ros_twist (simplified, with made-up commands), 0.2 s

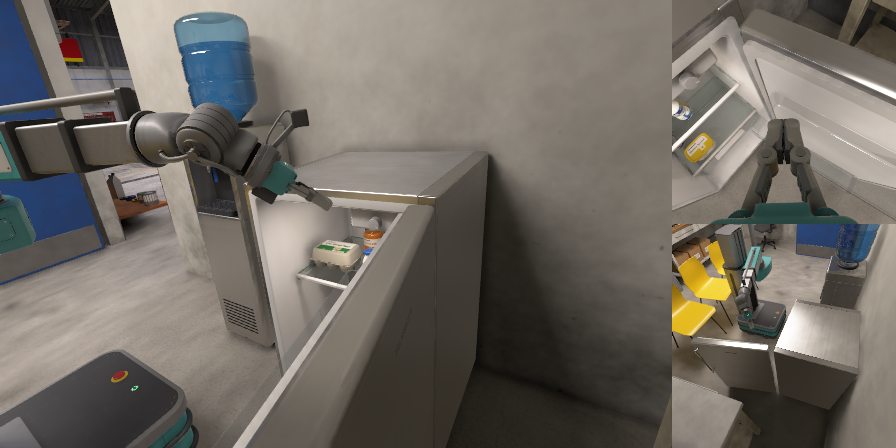R 344 -754 888, 53 -58 -63, -74 -67 0, 0. Camera -59 -1059 1036, 77 54 -34, 55 -83 -10

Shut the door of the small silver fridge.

twist: {linear: {x: -0.137, y: -0.198, z: -0.001}, angular: {x: 0.02, y: 0.00, z: -0.55}}
gripper: {position: 0.000}
